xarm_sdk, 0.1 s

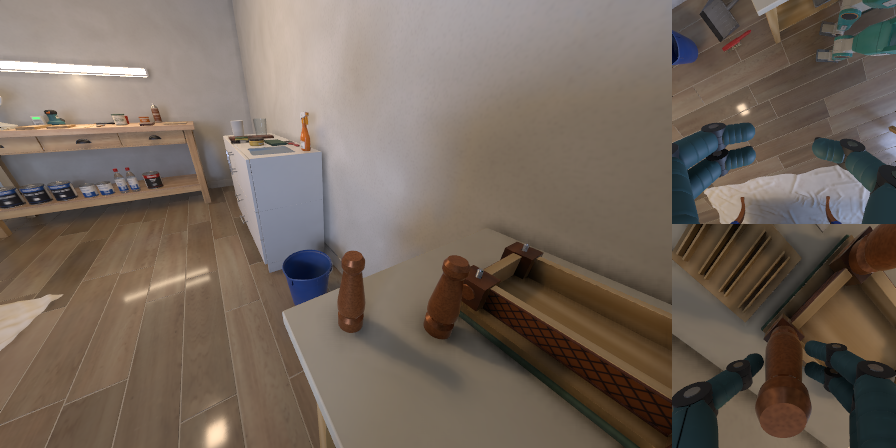R 349 -459 901, -1 0 -100, 24 97 -1, 39, tips 0 -29 146, 12 28 146, -12 28 146. L 362 302 1104, 0 0 -100, -100 -4 0, 48, tips 0 33 130, 12 -32 131, -12 -32 130. Base. Head 0 28. Camera 199 0 1064, 88 0 -47, 0 -100 0
right.set_servo_cartesian([348.8, -459.1, 900.9, -179.7, -0.3, 166.0])
right.set_gripper_position(264)
right.move_thumb(0.0, -28.6, 145.7)
right.move_index(11.5, 27.8, 146.5)
right.move_middle(-11.5, 27.6, 146.5)
left.set_servo_cartesian([361.7, 301.9, 1104.4, -179.8, 0.1, -87.6])
left.set_gripper_position(325)
left.move_thumb(0.0, 33.1, 129.8)
left.move_index(11.5, -32.4, 131.1)
left.move_middle(-11.5, -32.1, 130.4)
base.move(0.0, 0.0, 0.0)
head.move(0.0, 28.0)

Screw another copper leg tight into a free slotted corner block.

right.set_servo_cartesian([348.8, -459.1, 900.9, -179.7, -0.3, 195.0])
right.set_gripper_position(266)
right.move_thumb(0.0, -28.7, 145.7)
right.move_index(11.5, 27.1, 146.4)
right.move_middle(-11.5, 27.5, 146.4)
left.set_servo_cartesian([361.6, 301.9, 1104.5, -179.8, 0.1, -87.6])
left.move_thumb(0.0, 33.3, 129.7)
left.move_index(11.5, -32.6, 131.1)
left.move_middle(-11.5, -32.6, 131.2)
